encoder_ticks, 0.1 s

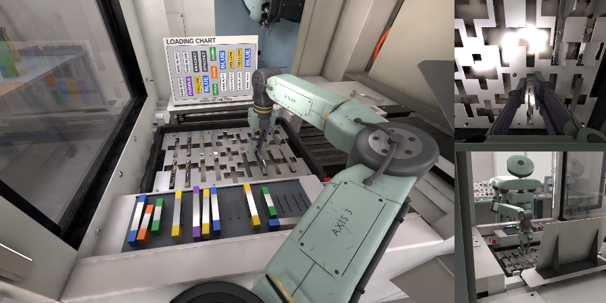R joints 63 110 -94 83 -70 89 19, 764 -202 101, 0 0 -100, 0 -100 0, 13. Torso joints 616. Base. Head -8 41. Camera 240 -12 542, 75 -10 -66, -14 -99 0
2765,3294,983,2989,1250,3060,2260,13,616,0,0,2048,1959,2516

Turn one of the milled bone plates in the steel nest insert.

2766,3292,981,2993,1248,3057,2262,0,616,0,0,2048,1959,2516
